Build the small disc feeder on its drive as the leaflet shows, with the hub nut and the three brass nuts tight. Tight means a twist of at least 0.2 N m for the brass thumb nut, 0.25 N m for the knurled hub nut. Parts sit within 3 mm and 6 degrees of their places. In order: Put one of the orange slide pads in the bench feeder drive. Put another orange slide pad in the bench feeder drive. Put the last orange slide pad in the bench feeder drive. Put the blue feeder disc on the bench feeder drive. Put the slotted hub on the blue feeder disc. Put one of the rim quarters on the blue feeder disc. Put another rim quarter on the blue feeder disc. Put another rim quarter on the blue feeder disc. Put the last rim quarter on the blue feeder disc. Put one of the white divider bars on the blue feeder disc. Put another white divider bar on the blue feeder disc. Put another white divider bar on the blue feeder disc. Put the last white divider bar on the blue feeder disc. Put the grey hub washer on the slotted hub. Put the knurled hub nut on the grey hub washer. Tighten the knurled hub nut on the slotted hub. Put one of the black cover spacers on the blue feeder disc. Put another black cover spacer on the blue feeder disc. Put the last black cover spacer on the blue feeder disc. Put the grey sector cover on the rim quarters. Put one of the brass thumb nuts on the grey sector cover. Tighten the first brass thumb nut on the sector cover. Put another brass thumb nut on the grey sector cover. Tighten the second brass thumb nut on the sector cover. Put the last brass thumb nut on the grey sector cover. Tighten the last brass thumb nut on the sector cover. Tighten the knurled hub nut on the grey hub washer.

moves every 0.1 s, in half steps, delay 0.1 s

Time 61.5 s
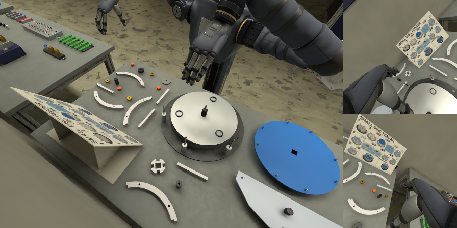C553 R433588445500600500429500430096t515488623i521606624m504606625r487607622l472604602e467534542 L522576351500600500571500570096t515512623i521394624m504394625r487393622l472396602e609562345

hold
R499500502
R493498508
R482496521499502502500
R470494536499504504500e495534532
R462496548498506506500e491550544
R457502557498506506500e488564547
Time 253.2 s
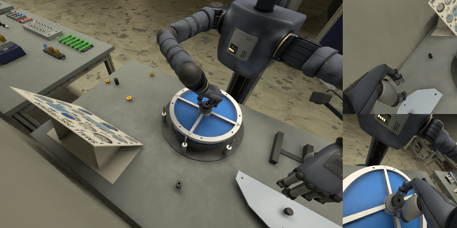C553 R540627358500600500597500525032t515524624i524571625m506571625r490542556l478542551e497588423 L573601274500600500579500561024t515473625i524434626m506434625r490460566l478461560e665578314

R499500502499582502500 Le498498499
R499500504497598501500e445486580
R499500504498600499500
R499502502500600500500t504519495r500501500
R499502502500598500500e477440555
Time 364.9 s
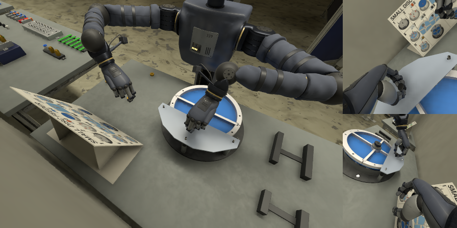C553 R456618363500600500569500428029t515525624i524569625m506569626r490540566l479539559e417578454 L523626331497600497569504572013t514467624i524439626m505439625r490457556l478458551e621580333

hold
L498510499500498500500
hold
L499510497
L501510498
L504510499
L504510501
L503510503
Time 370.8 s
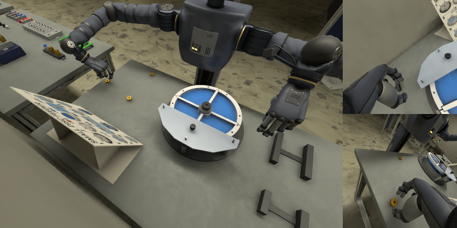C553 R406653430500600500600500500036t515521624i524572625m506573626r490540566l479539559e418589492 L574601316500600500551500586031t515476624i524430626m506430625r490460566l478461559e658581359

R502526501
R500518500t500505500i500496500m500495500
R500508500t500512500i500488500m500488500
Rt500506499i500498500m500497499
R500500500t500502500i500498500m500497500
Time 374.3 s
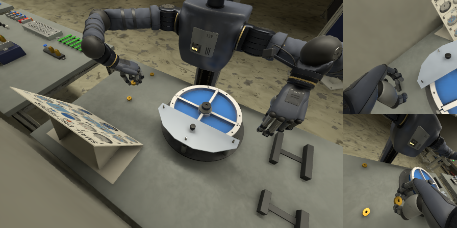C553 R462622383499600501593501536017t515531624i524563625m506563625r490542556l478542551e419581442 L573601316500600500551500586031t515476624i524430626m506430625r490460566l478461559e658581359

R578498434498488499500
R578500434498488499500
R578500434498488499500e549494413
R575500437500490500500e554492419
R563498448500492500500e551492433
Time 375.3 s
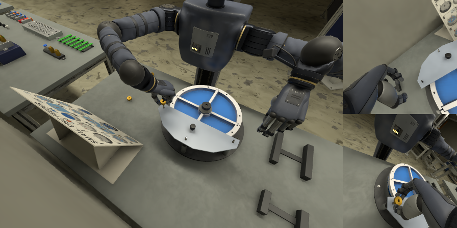C553 R493622358499600500587501549017t515531624i524563625m506563625r490542556l478542551e438580411 L573601316500600501551500586031t515476624i524430626m506430625r490460566l478461559e658581359

R500500500
hold
hold
Rt502520493i498489497r499501500
hold
hold
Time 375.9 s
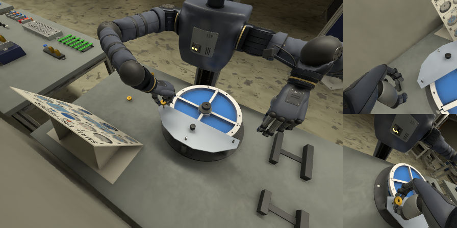C553 R493622358499600499587501549017t515531624i524563625m506563625r490543556l478542551e438580411 L574601316500600501551500586031t515476624i524430626m506430625r490460566l478461559e658581359

hold
R499504502
R499508502
R500510500
R500510500
R500508500
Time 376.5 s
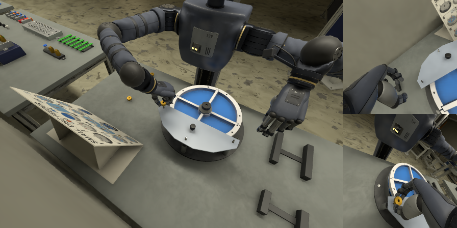C553 R493624358500600499587501549017t515531624i524563626m506563625r490543556l478542551e438581411 L573601316500600501551500586031t515476624i524430626m506430625r490460566l478461559e658581359

R500506500
R500508500
R500510500
R500510500
R500510500
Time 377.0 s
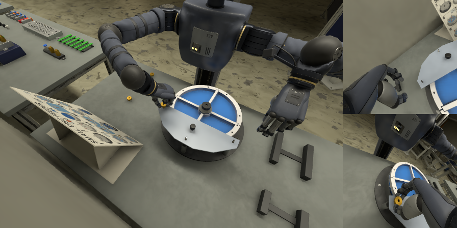C553 R493627358499600499587501549017t515531624i524563626m506563625r490543556l478542551e438582411 L574601316500600501551500586031t515476624i524430626m506430625r490460566l478461559e658581359

hold
hold
hold
R497502501500540500500
R497502501500582500500t502519493m500491496
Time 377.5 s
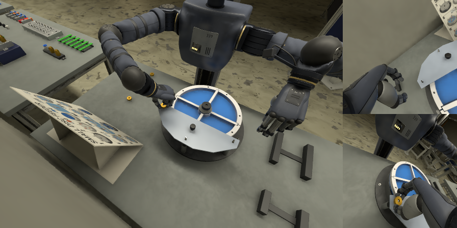C553 R493628358499600500595501531017t515531624i524563626m506563625r490543556l478542551e436583414 L574601315500600501551500586031t515476624i524430626m506430625r490460566l478461559e658581359

R499500504501600498500e445488574
R499500504501602498500
R499502502500600500500
R499502502500596500500e473450560
R499500502498588499500t505519494i497489496m500490496e489428545
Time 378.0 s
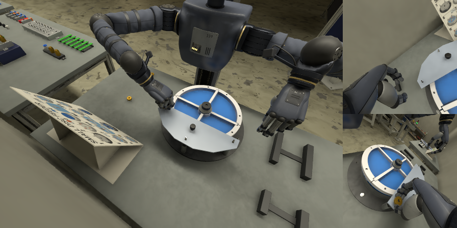C553 R493628358500600501583500444017t514531624i524563625m506563625r490543556l478542551e425576431 L574601316500600501551500586031t515476624i524430626m506430625r490460566l478461559e658581359

R499500502498578499500
R499500502500572500500
R499500502500572500500e516440503
R501500503499570502500
R501500503499572502500e524460479
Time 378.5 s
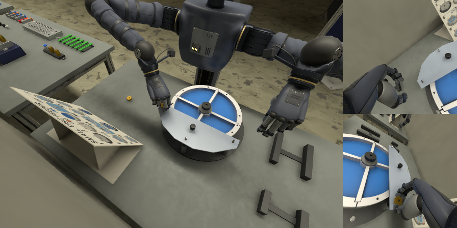C553 R494628358500600500536500407017t515531624i523564625m506563625r490543556l478542551e427560435 L574601316500600501551500586031t515476624i524430626m506430625r490460566l478461559e658581359

R502500501500582500500
R502502501500590500500e541474449
R502500501501596503500
R502500501501600503500e566474426
R503500499501600503500
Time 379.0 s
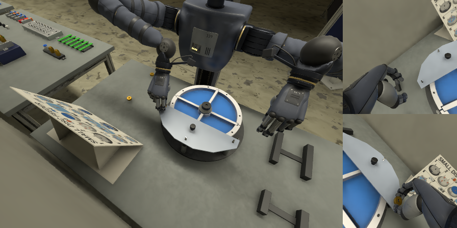C553 R494628358501600500447501415018t515531624i523564625m506563625r490543556l478542551e438553421 L573601316500600500551500586031t515476624i524430626m506430625r490460566l478461559e658581359

R500500500501600503500e576486427
R500500500501602503500
R501500498501602503500t502515495i499491497m500493497
R501500498501600503500t500505498i500497499m500498499e562514450
R501500498499592502500t500499500i500501500m500501500
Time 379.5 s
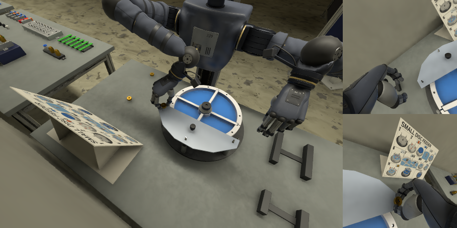C553 R494628358500600500401500483018t514530624i523563625m506563625r490543556l478542551e456553405 L574601316500600501551500586031t515476624i524430626m506430625r490460566l478461559e658581359

R502500501500558500500t501498500i500503500m500502500
R502500501502512501500t501498500i499504500m500503500
R499500502502456501500t501496500i499504500m500503500
R499500502500414500500t500494500i500506500m500507500r500498504l501498503e460480535
R497498501498396499500r500499503l501497504
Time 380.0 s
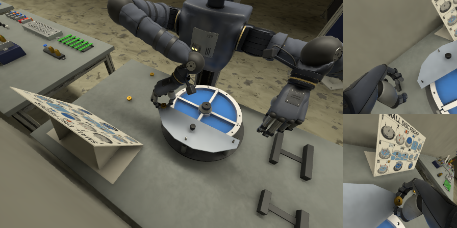C553 R494628358500600500406500466032t515524624i523571625m506571625r490542558l478541553e456553405 L574601316500600501551500586031t515476624i524430626m506430625r490460566l478461559e658581359

R497498503500392500500m500503500r500498506l500499503e433488559
R499500504500390500500t500498500r500500504l500500502
R499500502501390498500r500500504l500500502e421512576
R499500502501390498500r500500502
R497500501499392497500r500500502l500500502e432524580
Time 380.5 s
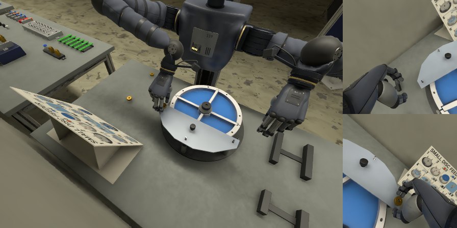C553 R494628358500600501470501405036t515521624i523572625m506572625r490541563l478540556e436554423 L574601316500600501551500586031t515476624i524430626m506430625r490460566l478461559e658581359

R497500501499404497500r500500502e454510566
R498498499499418497500l501500502
R498500499501424498500r500499501
R499500497501428498500r500499501
R497498497499432497500l500499501
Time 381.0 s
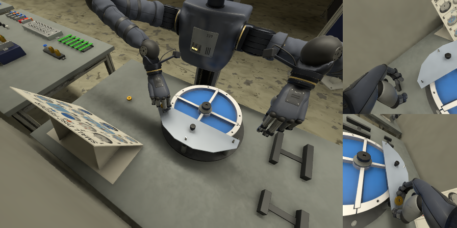C553 R494628359500600501552501414036t515521624i523572625m506572625r490540566l479540559e427558435 L574601316500600501551500586031t515476624i524430626m506430625r490460566l478461559e658581359

R499498497498434499500e477576498
R499500497498426499500e479606488
R498502499500416500500e493618472
R496502499500410500500e515600452
R498502499500400500500
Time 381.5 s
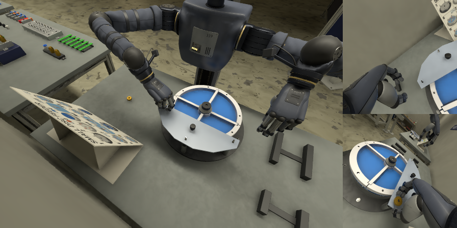C553 R493628358500600500593500464036t515521624i523572625m506572625r490540566l478539559e425583429 L573601316500600500551500586031t515476624i524430626m506430625r490460566l478461559e658581359

R501500498500392500500t500506500i500494500m500493500
R503498497500390500500t500511500i500489500m500488500
R503500499500406500500t500511500i500489500m500493500e557502427
R501500498499450502500t500503500i500495500m500500499
R498500499501504503500t500503499i500498499m500497499l501500500
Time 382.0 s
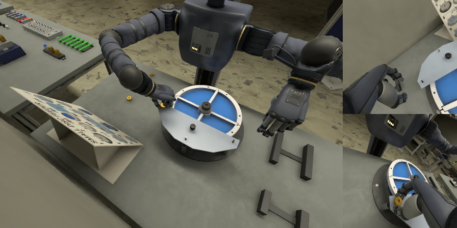C553 R494628358501600500590499544020t515529625i524564626m506564625r490540566l478539559e437588413 L574601315500600501551500586031t515476624i524430626m506430625r490460566l478461559e658580359

R497500501501558503500t500511497i499495498m500493498r500500497l501501498
R497502501499592502500t501513496i499493498m500492498e447490566
R497500503499606502500t502515496i499492498m500492497r500500497l501500497
R499500504500608500500t502516495i498491497m500491496r500500497l501500498
R499500502498598499500t502517494i498490496m500489495r500500497l500500498e464454566
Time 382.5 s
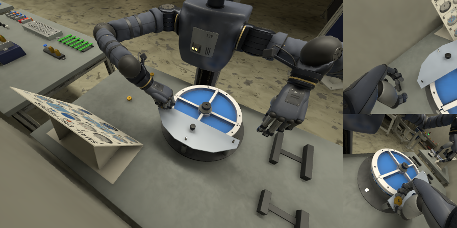C553 R493628358500600501592501460018t515530624i524563625m506563625r490540562l479540556e426585428 L574601316500600501551500586031t515476624i524430626m506430625r490460566l478461559e658581359

R499500502498590499500i498491497r500500497l500500498
R499500502498584499500m499490496r500500497l500500498
R501500503498580499500t503517494r500501497l500501498
R501500503500580500500e502482501
R501500503500584500500r500501498l500501498
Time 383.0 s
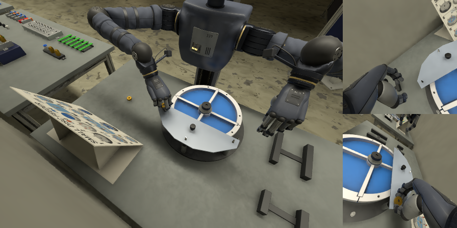C553 R493628358500600500545500411018t515531623i523564625m506563625r490541558l478541553e423575435 L574601316500600501551500586031t515476624i524430626m506430625r490460566l478461559e658581359

R501500503499588502500
R502500501499592502500
R502500501499600502500t501516495i499489497r500501499l500501499
R502500501500608500500
R503500499500612500500e571480412
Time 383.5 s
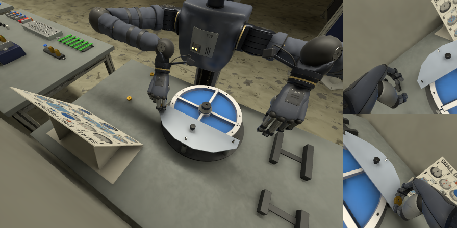C553 R494628358501600500459500409017t516531623i524563625m506563625r490542556l478542551e432572420 L573601316500600500551500586031t515476624i524430626m506430625r490460566l478461559e658581359

R503500499501612503500i498491497r499502499e582464416
R502500501503610503500e591446428
R502500501501610503500t501510497i499495498m500495498r500501500e596430442
R502498501501610503500t500501500i500499500m500499500r501499500e598426456
R503498499501590503500t500499500i500501500m500501500e578446470
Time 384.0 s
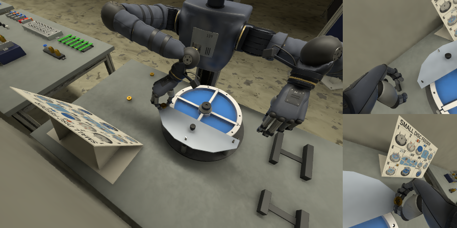C553 R494628358501600500401501488019t515530624i524564625m506563625r490543556l478542551e455557404 L573601316500600500551500586031t515476624i524430626m506430625r490460566l478461559e658581359

R501498498499548502500t500497500i500502500m500502500r500499500
R500498500500514500500t500496500i500503500m500503500
Rt500493500i500507500m500506499r500499502l500499501
Rt500495500m500507500r500497503l500499503
Rm500504500r500499506l501497504
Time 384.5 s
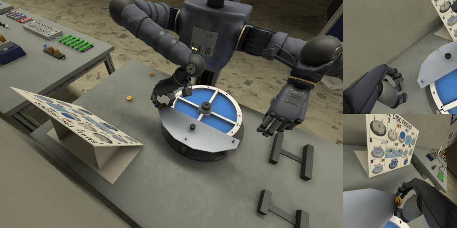C553 R494628358500600500400500509033t515523624i524571625m506571625r490540558l478541552e460555402 L573601316500600500551500586031t515476624i524430626m506430625r490460566l478461559e658581359

Rl501498505
R499500502500472500500r500499503l500500503
R497500501500428500500m501500500r500500502l500500503e471480530
R497500501500398500500r500500502
R499500504500390500500r500500502
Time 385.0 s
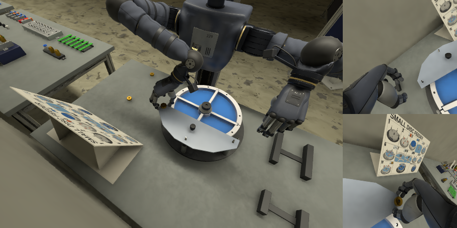C553 R494628358500600500406500465035t515522624i524572625m506572625r490540564l478539558e454552407 L574601316500600501551500586031t515476624i524430626m506430625r490460566l478461559e658581359

R499500504499390497500r500500502l501500502e426496565
R499500502499392497500
R499498502500390500500e422516579
R497500501500390500500
R497500501499400497500e443518571
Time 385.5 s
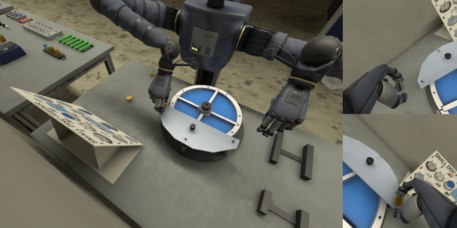C553 R494628359499600501482501402035t515522624i524572625m507572625r490540566l479539560e434554426 L574601316500600501551500586031t515476624i524430626m506430625r490460566l478461559e658581359

R498500499499416497500e466504554
R498500499501424498500
R498500499501428498500
R497498497499432497500
R497498497499434497500e478560501
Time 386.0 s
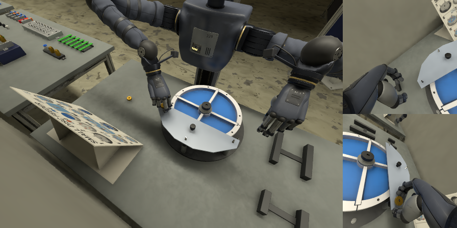C553 R494628358500600500552501414035t515522624i524572625m507572625r490540566l479539560e427559435 L574601316500600501551500586031t515476624i524430626m506430625r490460566l478461559e658581359

R499500497501430498500e475594491
R498502499500422500500e484618480
R498502499500414500500e502616463
R498502499500404500500
R501500498500394500500t500501500i500498500m500498500
